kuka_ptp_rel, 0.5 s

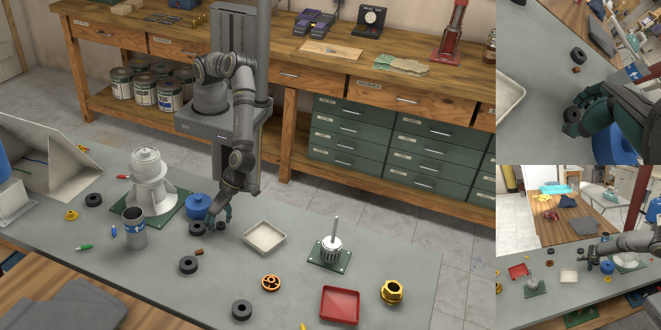R joints -58 60 -25 78 -16 36 87, 509 287 20, -7 4 -100, 88 -46 -9, 40, tips 13 13 105, 20 66 105, 6 66 105. Torso joints 575. Base. Camera 1407 797 1014, -73 -34 -60, -44 90 2

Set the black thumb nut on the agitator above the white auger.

GRIP(30.0)
SET_thumb({thumb_x -0.2, thumb_y 5.5, thumb_z 0.0})
SET_index({index_x -0.1, index_y -5.5, index_z -0.1})
SET_middle({middle_x -0.1, middle_y -5.5, middle_z 0.0})
